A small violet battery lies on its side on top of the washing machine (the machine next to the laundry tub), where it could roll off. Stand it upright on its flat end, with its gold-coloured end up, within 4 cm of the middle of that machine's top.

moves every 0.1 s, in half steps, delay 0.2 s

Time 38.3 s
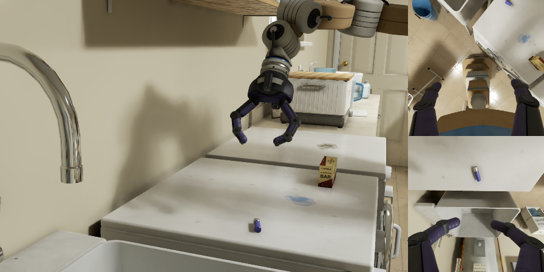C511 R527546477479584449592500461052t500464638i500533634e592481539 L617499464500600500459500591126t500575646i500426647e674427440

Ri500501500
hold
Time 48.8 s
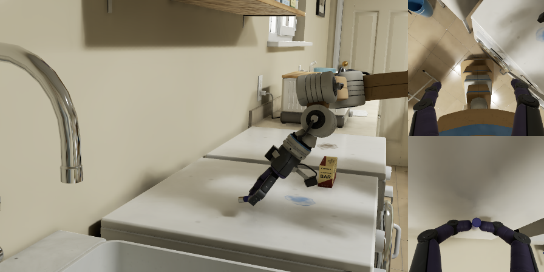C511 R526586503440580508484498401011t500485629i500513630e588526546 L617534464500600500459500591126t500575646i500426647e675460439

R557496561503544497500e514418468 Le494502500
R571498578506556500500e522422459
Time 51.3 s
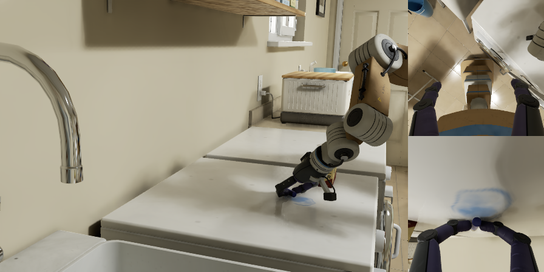C511 R553591534465571561413500450012t500485629i500513630e598506525 L617534463500600500459500591126t500575646i500426647e675460439

Rt500490503i500510501
Rt500491503
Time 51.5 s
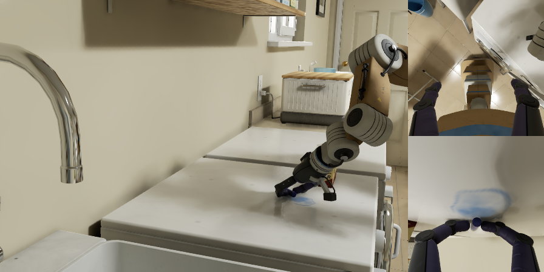C511 R553591534465571561413500450019t500481629i500517630e598506525 L617534463500600500459500591126t500575646i500426647e675460439

R503498501i500502500
Rt500495501
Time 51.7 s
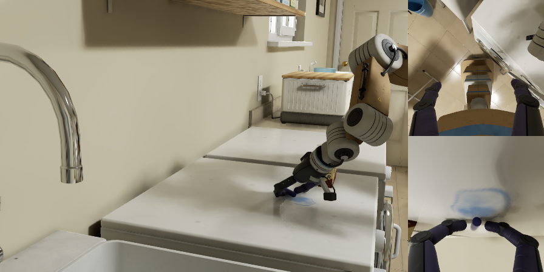C511 R553591534464571561413500450031t500476630i500523630e598506525 L617534463500600500459500591126t500575646i500426647e675460439

Ri500499500
R503496503492500496500t500498500
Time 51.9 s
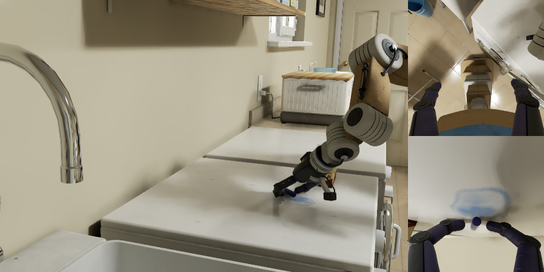C511 R553591534465571561413500450035t500473630i500525630e598506525 L617534463500600500459500591126t500575646i500426647e675460439

R503492503482500491500t500499501
R501490504470502485500t500501500
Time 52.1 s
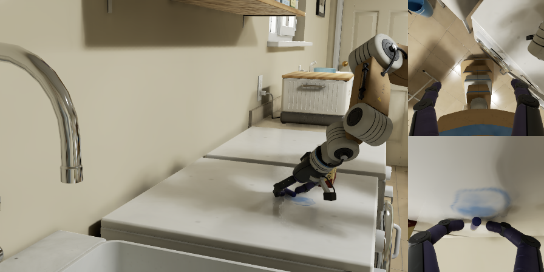C511 R553591534465571561413500450035t500472630i500524630e598506525 L617534463500600500459500591126t500575646i500426647e675460439

R501488504457502479500t500504499i500497499
R501488504452500476500t500502499i500500501
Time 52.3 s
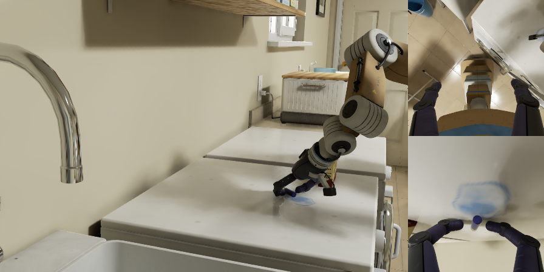C511 R553591534468577555413500450036t500471631i500524630e596503529 L617534463500600500459500591126t500575646i500426647e675460439

R503488503449500475500t500503499i500497499
R503490501451502474500t500500501i500501500e485500617
